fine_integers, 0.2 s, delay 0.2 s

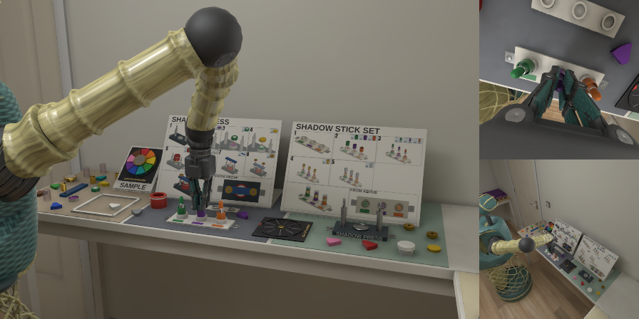R 614 -212 64, 0 2 -100, 45 -89 -2, 11. Base. Camera -273 -1293 584, 67 69 -27, 71 -70 -1
61433,-21239,6392,-30361,-7171,-34,1133,0,0,0

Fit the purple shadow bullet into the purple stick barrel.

61428,-21256,6063,-30362,-7175,-44,871,-7,0,-3
